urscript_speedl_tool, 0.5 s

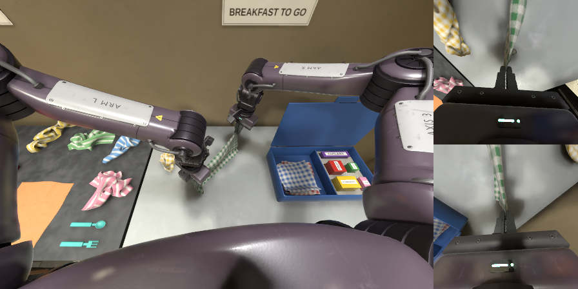R 97 507 443, -9 99 7, -78 -12 62, 2. L -85 507 216, -9 99 7, 78 12 -62, 2. Base. Head -8 54. Camera 669, 0 81 58, 100 0 0

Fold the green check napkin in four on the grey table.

speedl(in_tool([0.000, 0.088, -0.057, -0.11, 0.00, 0.00]), a=5) # right
rq_move(255) # right
speedl(in_tool([-0.001, -0.086, -0.057, 0.11, 0.00, 0.00]), a=5) # left
rq_move(246) # left
set_base([0.000, 0.000, 0.000])
set_head([0.00, 0.00])
